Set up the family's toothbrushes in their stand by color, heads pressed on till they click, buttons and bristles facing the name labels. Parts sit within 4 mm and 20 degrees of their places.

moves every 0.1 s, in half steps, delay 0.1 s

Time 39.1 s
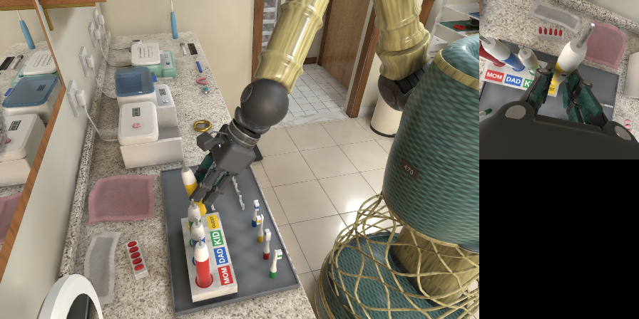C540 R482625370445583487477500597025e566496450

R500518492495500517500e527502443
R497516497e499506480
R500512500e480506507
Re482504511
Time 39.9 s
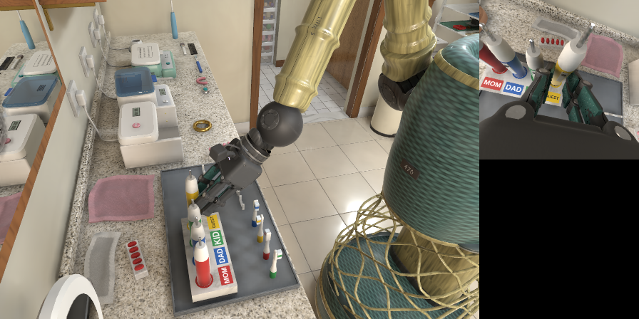C540 R482630367435574484477500597025e571496438

R499502501
R499506501
R499510501
R500512500
R500512500
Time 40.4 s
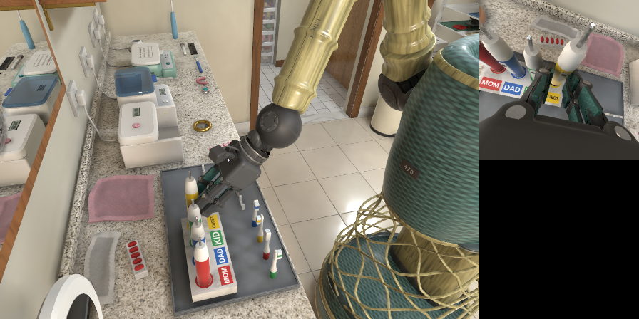C540 R482631368435574484477500597025e570497438

R500510500
R500510500
R501510499
R501510499
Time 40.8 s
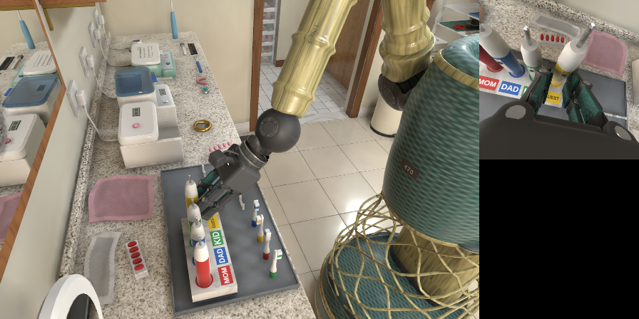C540 R482634368435574485477500597025e568498437

R500510500
R500510500
R500510500
R500510500500500503500
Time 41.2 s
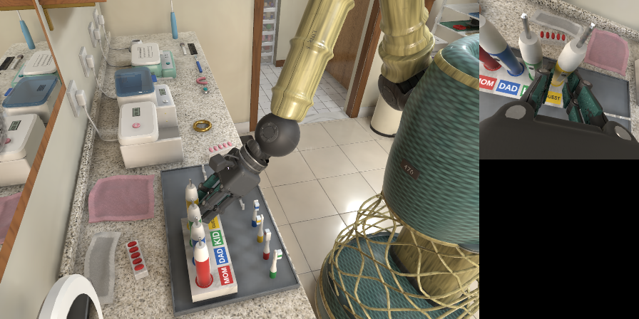C540 R482636368435574485477500597025e566499437

R500510500
R500506500
R500502500
hold
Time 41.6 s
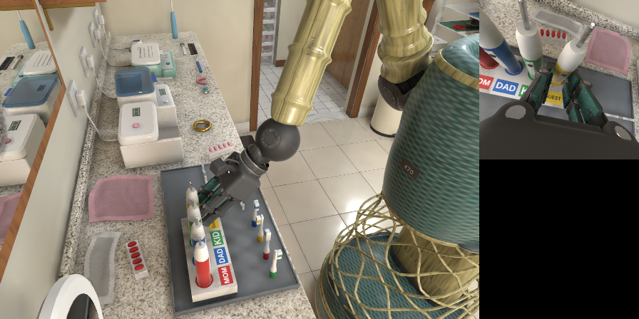C540 R482638368434574485477500597025e564500436

hold
R501500499500500500510
R501500499500500500509
hold
hold
